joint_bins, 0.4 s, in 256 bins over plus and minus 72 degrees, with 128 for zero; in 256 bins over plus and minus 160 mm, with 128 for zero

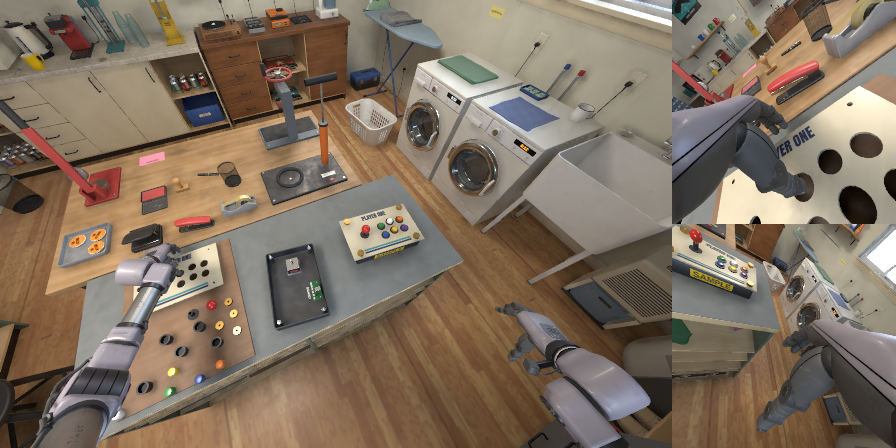R joints -30 65 126 28 -50 44, 399 -421 194, 0 0 -100, 100 0 0, 96, tips 15 -12 123, 26 105 124, 5 106 125, -16 106 122, -40 102 103. L joints 4 42 61 25 -35 28, 446 686 47, 6 4 -100, -81 -59 -7, 78, tips 15 -1 124, 25 -93 125, 5 -93 125, -11 -40 66, -27 -37 60. Torso joints 775. Base. Head 11 57. Camera 228 14 855, 53 11 -84, 20 -98 0

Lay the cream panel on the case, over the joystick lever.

128 128 128 128 128 128 255 128 128 128 128 128 128 128 128 128 128 128 128 128 128 128 132 125 121 128 131 124 206 128 128 128 128 128 128 128 128 128 128 128 128 128 128 128 128 128 128 128 128 128
